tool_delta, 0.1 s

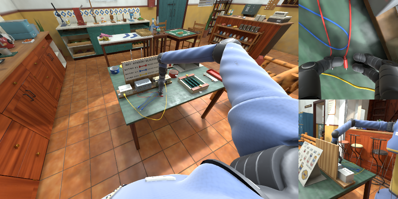R 117 708 778, -2 99 -13, 14 13 98, 23, tips 0 -24 159, 15 22 160, -15 22 160. Base. Camera 713, 0 72 69, 100 0 0

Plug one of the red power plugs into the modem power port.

R499507501489500500500t500500500i500500500m500500500 B500500500
